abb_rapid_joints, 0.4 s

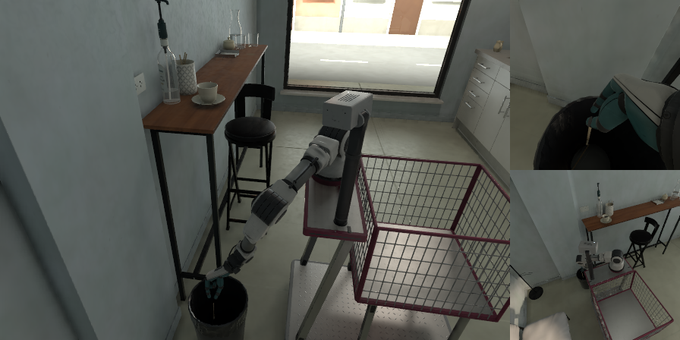R joints -60 100 -23 92 9 -50 72, 729 253 413, 5 45 -89, 100 0 6, 5, tips 15 31 125, 16 58 127, 6 44 64, -10 43 58. Camera 406 1124 1633, 13 -84 -53, -99 -16 1
MoveAbsJ [-59.8,99.8,-23.4,91.6,9.2,-50.2,72.3], vmax, fine, tool0;
g_MoveTo 5.4;
Set_thumb [15.3,30.8,124.6];
Set_index [15.6,58.4,126.7];
Set_middle [6.2,44.1,64.2];
Set_ring [-10.2,42.6,57.5];

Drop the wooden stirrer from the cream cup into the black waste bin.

MoveAbsJ [-61.3,93.2,-24.1,101.8,6.8,-53.5,73.9], vmax, fine, tool0;
g_MoveTo 41.9;
Set_thumb [15.5,7.7,124.4];
Set_index [14.9,85.5,125.4];
Set_middle [6.2,43.6,73.6];
Set_ring [-10.2,40.5,65.0];
